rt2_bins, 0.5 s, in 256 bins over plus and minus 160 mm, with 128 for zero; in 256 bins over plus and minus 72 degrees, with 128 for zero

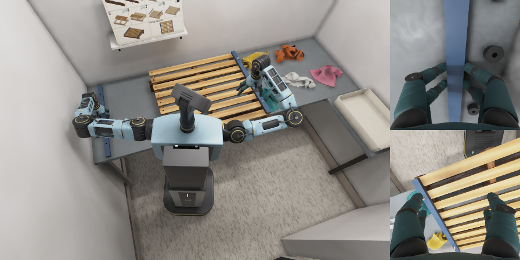R 362 -349 315, 0 0 -100, 0 100 0, 112, tips 19 -66 131, 19 66 131, -19 66 131, -19 -66 131. L 345 610 19, 0 0 -100, -32 95 0, 26, tips 19 22 130, 19 -21 130, -19 -21 130, -19 21 130. Base. Camera -395 -27 1245, 47 -1 -88, 2 -100 2

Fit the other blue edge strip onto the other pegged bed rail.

0 128 128 128 128 128 128 0 128 128 128 128 128 128 128 128 128 128 128 128 136 103 144 128 128 128 236 128 112 119 128 149 112 128 149 113 128 106 112 128 128 128
